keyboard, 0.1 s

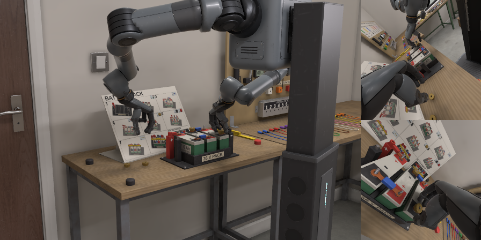R 170 414 1677, 24 96 15, -55 1 83, 37, tips 15 20 124, 26 74 125, 6 73 125, -15 71 121. L -144 382 1534, 0 100 0, -80 0 -59, 25, tips 16 -26 124, 25 -68 124, 6 -67 124, -13 -40 67. Base. Camera 538, 0 22 98, 100 0 0

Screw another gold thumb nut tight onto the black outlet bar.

R> q7 x1 thumb 1 1 0
